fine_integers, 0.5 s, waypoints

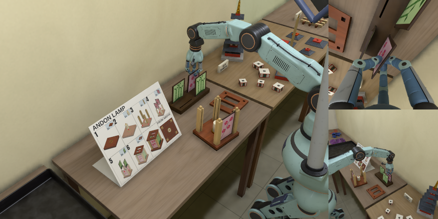R 673 -85 134, 3 0 -100, 100 1 3, 1, tips 0 -11 147, 6 5 146, -6 4 147. Base. Camera -212 1126 1104, 52 -57 -63, -75 -66 -2
67277,-8505,13409,21977,22101,344,112,0,-1067,14673,590,453,14620,-613,444,14654,0,0,0

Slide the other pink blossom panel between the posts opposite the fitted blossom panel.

67273,-8505,14563,21978,22099,347,558,0,543,13797,-1083,-715,13364,1148,-636,13392,-7,1,0
